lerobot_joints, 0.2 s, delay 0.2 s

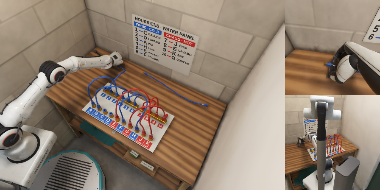R joints 20 66 60 -103 -20 141, 921 -180 31, 31 40 -86, 87 -49 8, 1, tips 23 49 156, 26 80 157, 9 62 92, -14 58 82, -31 58 74. Torso joints 587. Base. Camera -137 -713 1124, 58 14 -80, 24 -97 0
{"j1.pos": 19.6, "j2.pos": 66.3, "j3.pos": 59.6, "j4.pos": -102.8, "j5.pos": -20.0, "j6.pos": 140.5, "grip.pos": 0, "thumb_x.pos": 23.5, "thumb_y.pos": 49.2, "thumb_z.pos": 155.8, "index_x.pos": 25.7, "index_y.pos": 80.0, "index_z.pos": 157.4, "middle_x.pos": 8.9, "middle_y.pos": 62.2, "middle_z.pos": 92.5, "ring_x.pos": -14.1, "ring_y.pos": 58.1, "ring_z.pos": 82.1, "little_x.pos": -30.6, "little_y.pos": 58.1, "little_z.pos": 74.4, "t1.pos": 587.0, "forward.pos": 0.0, "left.pos": 0.0, "turn_left.pos": 0.0}

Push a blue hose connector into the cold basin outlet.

{"j1.pos": 19.5, "j2.pos": 52.6, "j3.pos": 78.1, "j4.pos": -101.6, "j5.pos": -28.8, "j6.pos": 126.6, "grip.pos": 0, "thumb_x.pos": 27.7, "thumb_y.pos": 75.0, "thumb_z.pos": 141.3, "index_x.pos": 30.7, "index_y.pos": 57.2, "index_z.pos": 143.2, "middle_x.pos": 8.9, "middle_y.pos": 64.5, "middle_z.pos": 89.1, "ring_x.pos": -14.8, "ring_y.pos": 60.4, "ring_z.pos": 79.1, "little_x.pos": -30.5, "little_y.pos": 58.8, "little_z.pos": 72.3, "t1.pos": 587.1, "forward.pos": -0.1, "left.pos": 0.0, "turn_left.pos": 0.0}
